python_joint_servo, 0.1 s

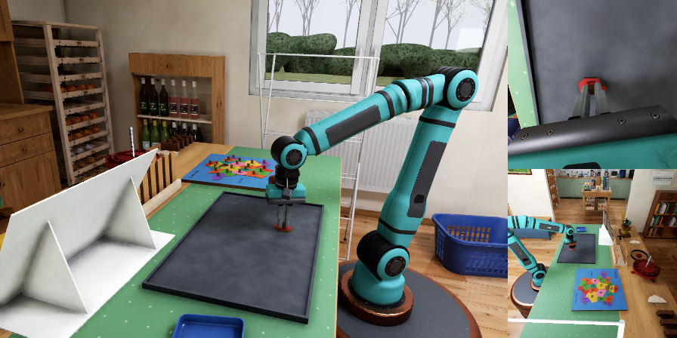R joints -26 -17 132 0 66 97, 407 172 32, 0 0 -100, 94 33 0, 10. Camera 349 1089 527, 16 -93 -33, -98 -18 4
arm.servo_j([-0.461, -0.301, 2.297, 0.001, 1.146, 1.697])
arm.gripper.move(0.010)

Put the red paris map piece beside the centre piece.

arm.servo_j([-0.460, -0.301, 2.292, 0.001, 1.151, 1.696])
arm.gripper.move(0.000)
